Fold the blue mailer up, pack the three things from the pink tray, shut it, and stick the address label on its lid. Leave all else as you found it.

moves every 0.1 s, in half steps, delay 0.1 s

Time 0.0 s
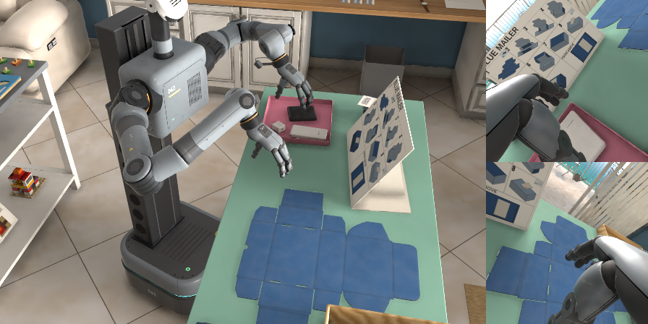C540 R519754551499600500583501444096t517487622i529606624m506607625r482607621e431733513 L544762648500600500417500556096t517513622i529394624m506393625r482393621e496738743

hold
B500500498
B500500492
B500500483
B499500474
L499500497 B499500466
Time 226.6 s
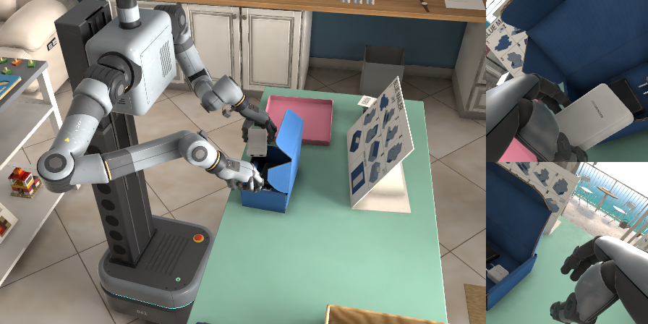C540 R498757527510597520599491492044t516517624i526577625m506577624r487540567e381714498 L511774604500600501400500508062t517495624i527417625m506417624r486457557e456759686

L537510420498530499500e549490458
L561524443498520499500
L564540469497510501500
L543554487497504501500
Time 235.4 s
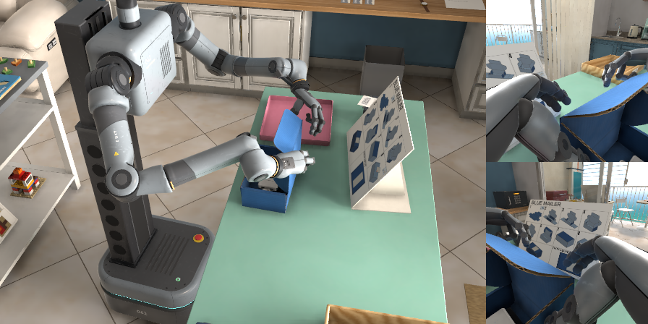C540 R535756551506575565598483511074t517501624i528591625m506591625r487540567e420732505 L547757596471576442422517561075t517500624i528409625m506409624r487460567e476746695

R486504496i499489500m500488500 L489504510i499511500m500511500
R483504497t500507500i500501500m500499500 L488504509t500497500i500498500m500499500
R476508504499500497500t500519500i500497500m500497499r500500498 L478506510497500498500t500491501i500499500m500500499r500500498
R467512508501500494500t500501500m500498500r500500501 L468512511496500495500t500489500i500501499m500501499r500500497
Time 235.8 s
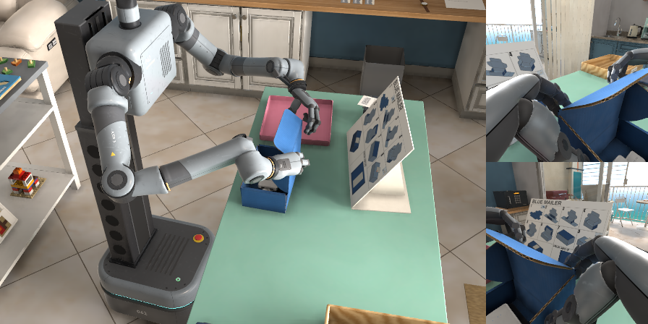C540 R531757550507575565598482511061t517504624i527583625m506582625r487540566e417732504 L545757598471576441422517561066t516499624i527416625m506417625r487460567e474747697

R463516508501500494500t500498500r500500501 L465516511496500495500t501490500i500504500m500504500r500500497
R464518509501500494500t500505500m500498500r500500501 L466518510496500495500t501492500i500504500m500504500r500500497
R466524510501500491500t500510499i500497499m500498499r500500498 L469522509495500492500t501491499i500505500m500506500
R469526509502500489500t500511499i500496499m500498499r500500497 L469526509494500491500t500495500m500504500
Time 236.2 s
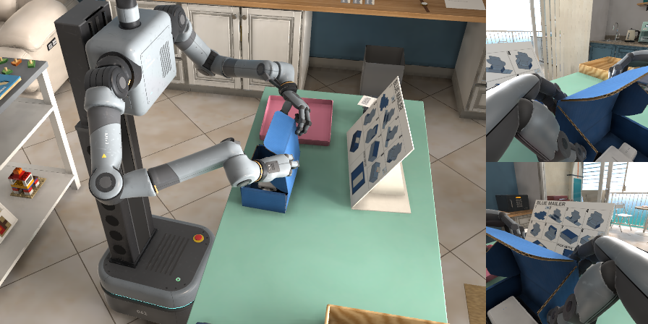C540 R525760552510575566597478510055t517508624i527581625m506578624r487540567e408734504 L538761600474575439423522560053t517489624i527419625m506421624r487460563e466749700

R470528507503500488500t501509499i499492499m500495499r500500497e461508506 L470528510492500490500t500496500i500505500m500504500
R471530506502500485500t501508500i499491500m500494500r500500497 L472530511490500489500t500496500i500506500m500504500
R471534501502500482500t500507500m500494500 L475532510489500487500m500504500
R474538500504498479500t500507499i499493500m500494500r500500497 L478534512487500483500t500495499i500505500m500504500
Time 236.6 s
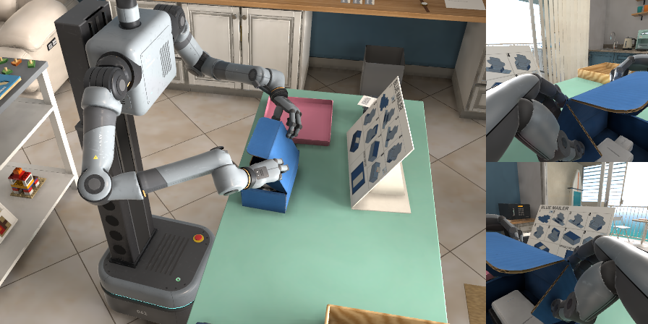C540 R518767553519572567594467510036t517521623i526575624m506573624r487540563e400736506 L532767602480572434425533558041t517484624i526426625m506427624r487460562e456752704

R477540500503498476500t500506499i500493499m500494499r500500497 L481538512485500479500t501494499i500504500m500504500r500499499e452508506
R479540499503500476500t500502500 L487538511485500479500t501494499i500504499m500504499
R488528497502500485500t500499500i500498500m500497500r500501498 L491522506489498487500i500504500m500504500r500499498
Rt500497500 Lt500498500i500502500
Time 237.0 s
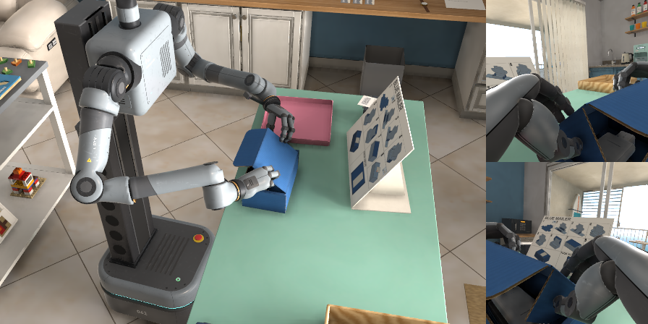C540 R514774554531566568587451509028t517526623i526569624m506571624r487540560e392742513 L528774604490567427431549554032t517479623i526431624m506431624r487459561e446753705

R501504498500500500500i500501500m500498500r500501500 L501502498
Rt500497500i500501500m500499500r500500502 Li500501500r500500501
Rr500500503 Lr500501502
R500502500t500498501r500499503 Lt501500500r500501503
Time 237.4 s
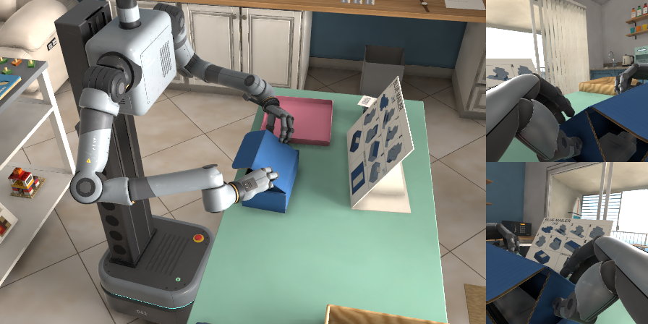C540 R514774553532566568586450509032t516523623i526570624m506571624r487541560e391744515 L528775605491567426432550553030t516479623i525433624m506432624r487458561e445753705

Ri500501500r500499503
Li500499500r500500502
R500496496t501499500i500501500m500499500r500500502
R496470472t501494501i501506501m500505501 Lm500501500r500500501
R492442448498502503500t500485501i502516501m500516501r500500502 Lr500500501
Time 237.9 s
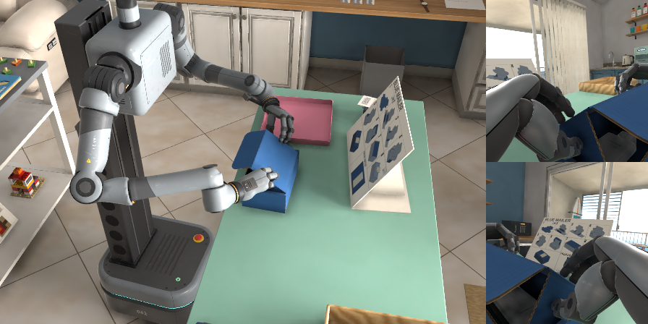C540 R514774553531566568586450509034t516521624i526571624m506571624r487540564e391744515 L528775605491567426432550553031t517479623i525432624m506432624r487459564e445753705

R489434460490510513500t500480500i502522500m500522500r500500502
R489444491484516523500t500484499m500518499r500500502 Lr500500501
R491460518482518526500
R493472531481518523500i500503500
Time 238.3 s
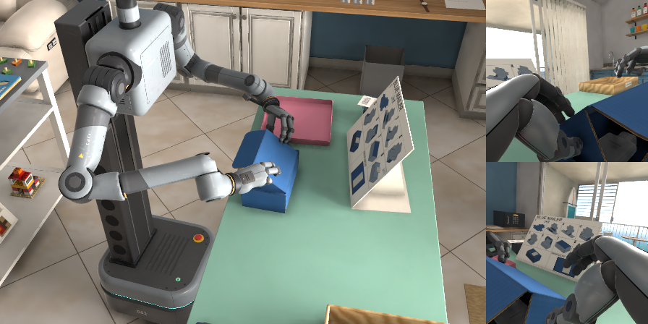C540 R511762546529574561591459507074t517502624i528592625m506592625r487540566e388731505 L528774604491567426432550553031t517479623i525432624m506432624r487459565e445753705

R497478536481520523500 Lt500501500
R497480536480524525500
R498480534479524527500
R498480534479522527500
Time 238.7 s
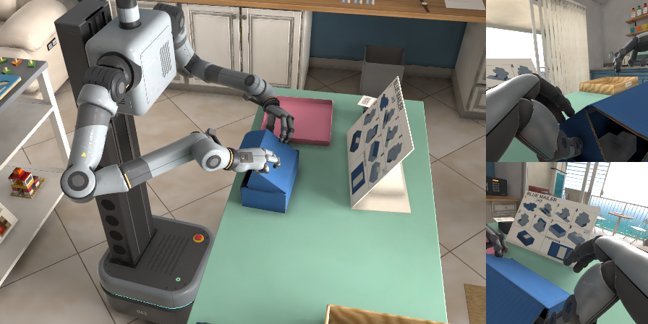C540 R510758553521586546597477497080t517499623i528595625m506595624r487540567e390733505 L528774604491567426432550553032t517480623i525432624m506432625r487459565e445753705

R499482537479522527500
R498482538479522527500
R500490542481520528500
R502502546482518529500
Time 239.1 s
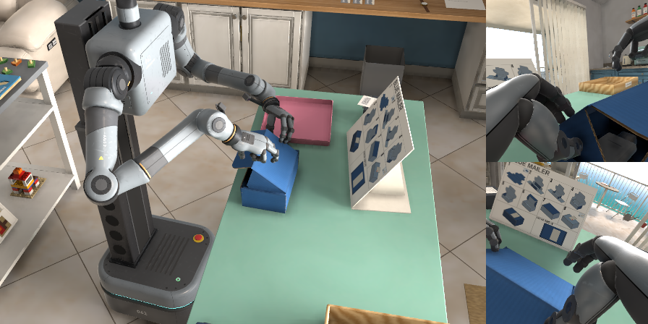C540 R509754560509595529598496483080t517499623i528595625m506595624r487540567e405737507 L528774604491567426432550553032t517480623i525432624m506432625r487459565e445753705

R507518546486512522500
R509532543493506515500
R510540541498502511500
R511542540502500508500
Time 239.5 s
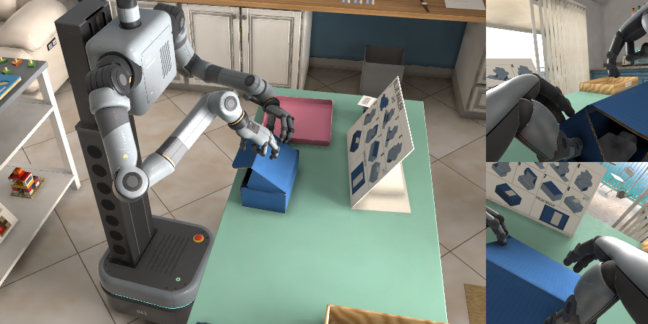C540 R510758569496598520596510473080t517499623i528595625m506595624r487540567e422739512 L528774605491567426432550553032t517480623i525432624m506432625r487459565e445753705

R509530527
R504514509
hold
hold
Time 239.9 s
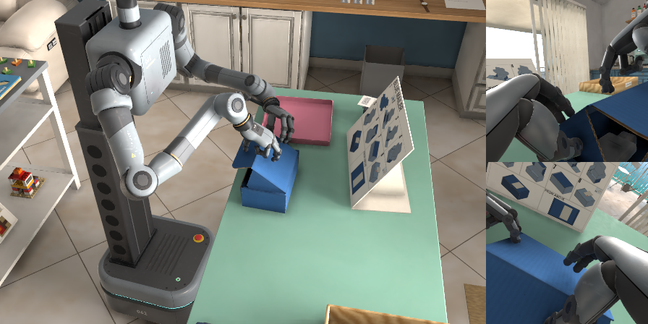C540 R512764575492598520595513473080t517499623i528595625m506595624r487540567e426741516 L528774605491567426432550553032t517480623i525432624m506432625r487459565e445753705

R500500500
hold
L511496502504504500500i500499500m500501500
L550484507512514500500t500505501i501493501m500494501r500500501
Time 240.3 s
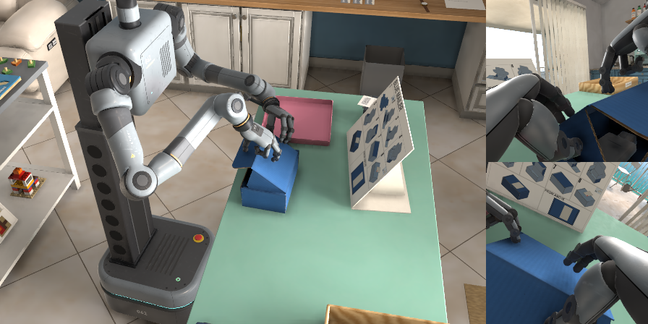C540 R512764575492598520595513473080t517499623i528595625m506595624r487540567e426741515 L528774605491567426432550553032t517480623i525432624m506432625r487459565e445753705

L586472508523524497500t500512501i502484501m500485501
L601468496532534489500t500515500i502481500m500480500
L589472473537544478500i501486499m500485499
L567480445541554467500
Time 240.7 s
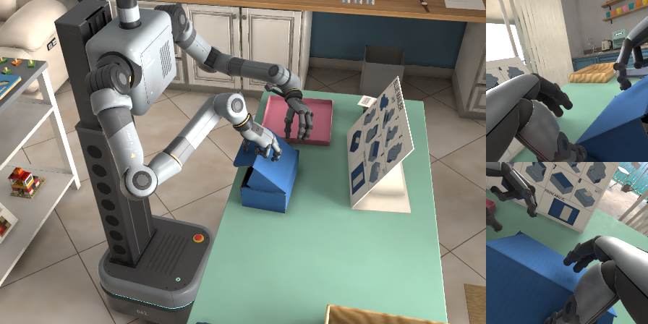C540 R512764575492598520595513473081t517498623i528595625m506595624r487540567e426741515 L545770605481580443448541575062t517493624i527415625m506415625r487459566e467747703

L542496425541558460500
L519524423535556458500
L500548432526550462500
L482566449516540470500
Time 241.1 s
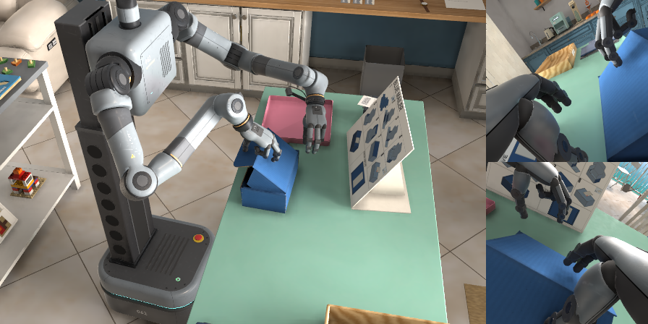C540 R512764575492598520595513473081t517498623i528595625m506595624r487540567e426741515 L553773591489596474495526596070t517496623i527410625m506410625r487459566e492736686

L472570469506528478500
L472560488502514489500
L478540501
Rt499501501 L489520503
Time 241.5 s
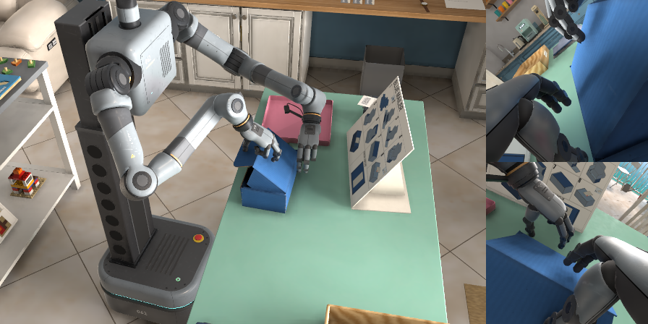C540 R512764575492598520595513473081t517498623i528595625m506595624r487540567e426741515 L549785586497598480515520597070t517496623i527410625m506410625r487459566e493737678

hold
hold
Rt500501500
hold
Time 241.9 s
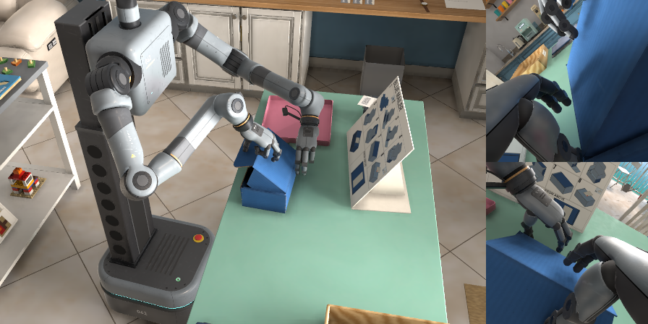C540 R512764575492598520595513473080t516499624i528595625m506595624r487540567e426741515 L547788586497598480515521597070t517496623i527410625m506410625r487459566e492738679

R500506500499500497500
R500520500497500489500
R504530498494500480500t500500499
R512528496489500465500
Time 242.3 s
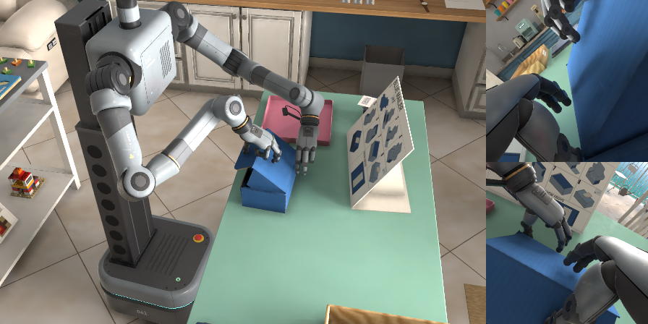C540 R512766575497598519596508473081t517498624i528595625m506595624r487540567e424742515 L548788586497598480515521597070t517496623i527410625m506410625r487459566e492738679

R519520493488500455500t500502500
R524508491489500453500 L500500500
R525504494489500460500t500504501
R511518497492500471500
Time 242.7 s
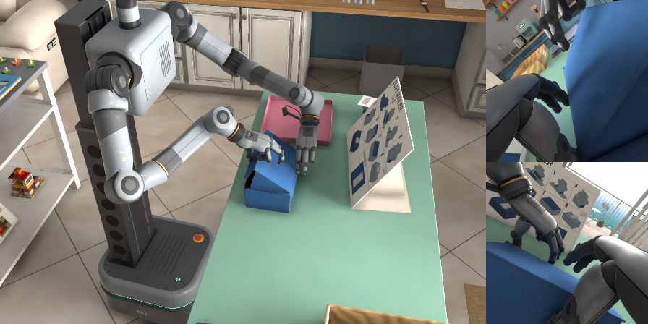C540 R517769573526596511594477473084t517495623i528595625m506595624r487540567e415744515 L547788586497598480515521597070t516496623i527411625m506410625r487459566e492738679

R497530501496500483500t500506501e472508504
R488536504499500494500t500507501e480504502
R488532504502500501500t501507501
R494520501t501507501 Lt501500501
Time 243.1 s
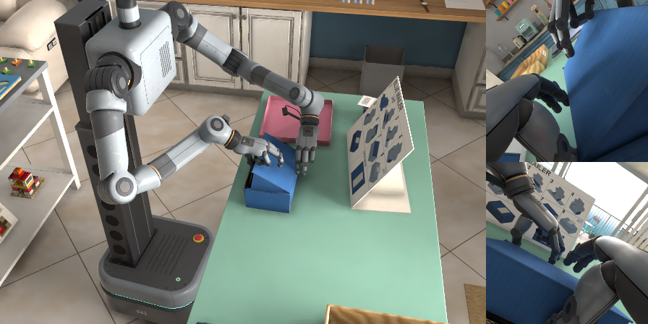C540 R516775574535594508591468474082t516497623i528595625m506595624r487540566e410746516 L547788586497598480515521597070t516496623i527411625m506410625r487459566e492738679

hold
Li500499501
Rt501507501 Lt501500500
R502502501501500506500 Lt501502500i500499500
R500504504503500523500 Lt501496500i500503500m500503500
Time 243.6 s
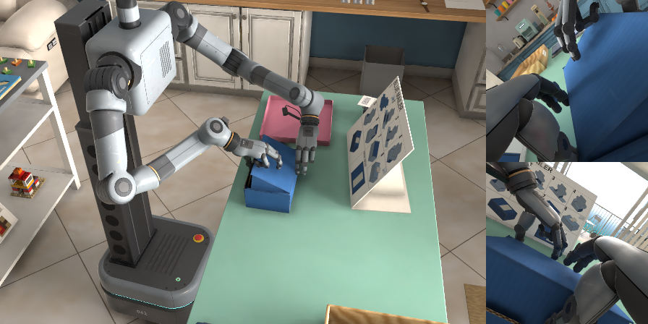C540 R515776574534594508592469474082t517497623i528595625m506595624r487540566e409746516 L547788586497598480515521597071t516497624i528410625m506410625r487459566e492738679

R500504507505500538500t501507501r500499501 Lt501488500i500507499m500507499r500500497
R502502508507500546500 Lt501481500i499510500m500509499
R504506505505500550500 Lt501485499i500506500m500505499r500500497
R505516503502498550500t500502500m500495501e573486512 Lt500497499i500501500m500499500r500500497
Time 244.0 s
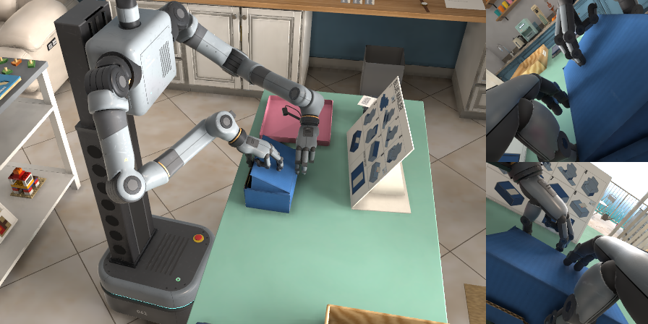C540 R515777575512599512596492473078t517502624i528595625m506599624r487540567e418745517 L547788586497598480515521597054t517487624i527416625m506417624r487459564e492738679

R508518502501498545500t500499500r500501500e567484513 Lt500506500i500497500m500496501
R503512502499498528500t500497500m500495501 Lt500510501i500495500m500495501r500500497
R499504502t500495500m500496502 Lt500509500r500500497
Li500499500m500501500r500500506
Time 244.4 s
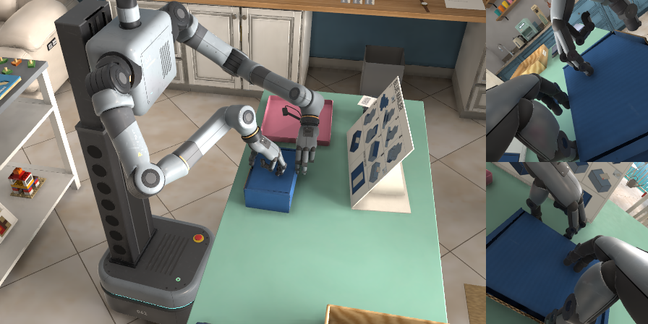C540 R515779575484598512595518474076t517503624i528595625m506596624r487540567e430742519 L547788586496598480515521597053t517485624i527416625m506415624r487459561e492738679

Lt500507500i500496500m500496500r500501506
Rm500496501 Lt500506500r500500506
Lt500506500i500496500
R497498501t500502500i500497500m500495500 L500486500t500496500i500503500m500505500
